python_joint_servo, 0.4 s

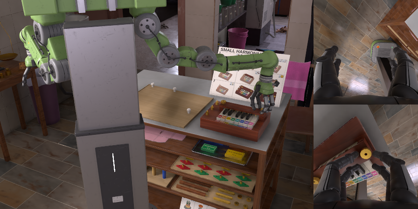R joints 93 32 36 24 140 116 -152, 43 -743 897, -3 7 -100, -94 -33 0, 31, tips 18 -23 146, 18 24 147, -18 24 146, -18 -23 146. L joints 26 -34 90 62 73 -163 138, 398 348 1011, 0 0 -100, 0 -100 0, 126, tips 18 74 147, 18 -74 147, -18 -74 147, -18 74 147. Torso joints 769. Base. Camera -1388 -15 1715, 88 -13 -45, -16 -99 -4
right.servo_j([1.627, 0.550, 0.624, 0.412, 2.436, 2.028, -2.646])
right.gripper.move(0.031)
right.move_thumb(0.018, -0.023, 0.146)
right.move_index(0.018, 0.024, 0.147)
right.move_middle(-0.018, 0.024, 0.146)
right.move_ring(-0.018, -0.023, 0.146)
left.servo_j([0.446, -0.596, 1.573, 1.079, 1.278, -2.843, 2.402])
left.gripper.move(0.126)
left.move_thumb(0.018, 0.074, 0.147)
left.move_index(0.018, -0.074, 0.147)
left.move_middle(-0.018, -0.074, 0.147)
left.move_ring(-0.018, 0.074, 0.147)
torso.move(0.769)
base.move(0.000, 0.000, 0.000)

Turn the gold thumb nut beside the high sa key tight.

right.servo_j([1.627, 0.554, 0.618, 0.414, 2.435, 2.031, -2.616])
right.gripper.move(0.008)
right.move_thumb(0.019, -0.018, 0.145)
right.move_index(0.018, 0.016, 0.146)
right.move_middle(-0.018, 0.016, 0.146)
right.move_ring(-0.018, -0.016, 0.145)
